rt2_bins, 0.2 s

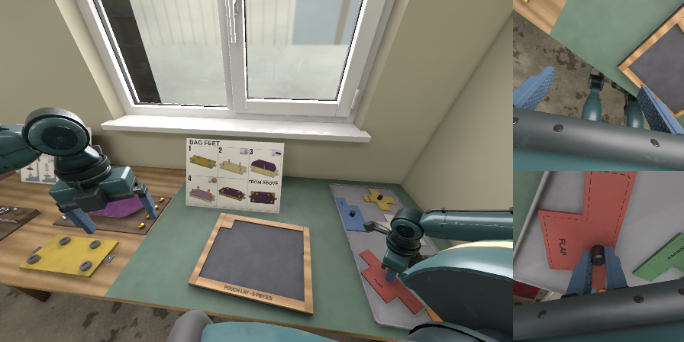R 208 -487 28, -19 -9 -98, 43 -90 -1, 17. L 437 181 274, 0 0 -100, 0 -100 0, 110. Base. Head -18 36. Camera 112 -27 586, 77 -25 -59, -31 -95 0

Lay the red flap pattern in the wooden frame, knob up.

0 128 128 138 128 128 128 255 128 128 128 128 128 128 0 128 128 128 128 128
